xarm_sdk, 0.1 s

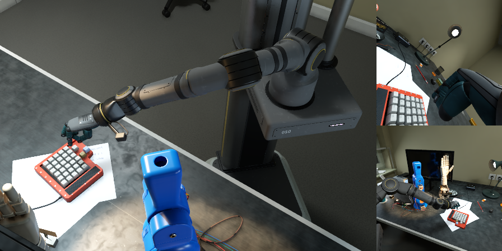R 119 -658 875, 2 -46 -89, 4 -89 46, 0, tips 18 37 68, 14 41 105, 5 37 63. Camera 839 -455 1753, -63 11 -77, 17 98 0
arm.set_servo_cartesian([119.1, -658.1, 874.7, 152.8, 0.1, 2.4])
arm.set_gripper_position(0)
arm.move_thumb(18.1, 36.7, 67.6)
arm.move_index(14.4, 40.5, 104.7)
arm.move_middle(5.3, 36.6, 62.7)

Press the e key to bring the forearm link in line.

arm.set_servo_cartesian([118.5, -640.2, 903.4, 153.2, 0.1, 2.3])
arm.move_thumb(18.9, 37.6, 67.6)
arm.move_index(14.7, 39.6, 104.5)
arm.move_middle(5.3, 36.6, 62.6)
